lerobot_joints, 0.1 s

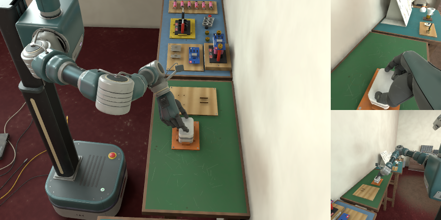R joints 102 33 -124 117 -131 98 5, 546 -160 75, 58 3 -81, 11 -99 3, 34, tips 15 13 124, 15 80 126, 7 44 74, -10 40 66, -21 39 60. Torso joints 668. Base. Camera 580 -992 1049, -9 67 -74, 99 13 0
{"j1.pos": 101.9, "j2.pos": 33.1, "j3.pos": -124.0, "j4.pos": 117.5, "j5.pos": -131.1, "j6.pos": 97.6, "j7.pos": 5.3, "grip.pos": 35, "thumb_x.pos": 15.0, "thumb_y.pos": 13.2, "thumb_z.pos": 124.2, "index_x.pos": 15.1, "index_y.pos": 80.2, "index_z.pos": 125.6, "middle_x.pos": 6.6, "middle_y.pos": 44.1, "middle_z.pos": 74.1, "ring_x.pos": -9.5, "ring_y.pos": 39.9, "ring_z.pos": 66.3, "little_x.pos": -21.4, "little_y.pos": 38.8, "little_z.pos": 59.7, "t1.pos": 668.5, "forward.pos": 0.0, "left.pos": 0.0, "turn_left.pos": 0.0}

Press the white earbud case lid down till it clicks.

{"j1.pos": 101.4, "j2.pos": 33.0, "j3.pos": -124.2, "j4.pos": 117.2, "j5.pos": -131.5, "j6.pos": 97.4, "j7.pos": 5.6, "grip.pos": 36, "thumb_x.pos": 15.1, "thumb_y.pos": 13.0, "thumb_z.pos": 124.2, "index_x.pos": 15.5, "index_y.pos": 80.3, "index_z.pos": 125.3, "middle_x.pos": 6.6, "middle_y.pos": 44.1, "middle_z.pos": 74.2, "ring_x.pos": -9.5, "ring_y.pos": 39.9, "ring_z.pos": 66.4, "little_x.pos": -20.4, "little_y.pos": 38.9, "little_z.pos": 59.7, "t1.pos": 668.4, "forward.pos": 0.0, "left.pos": 0.0, "turn_left.pos": 0.0}
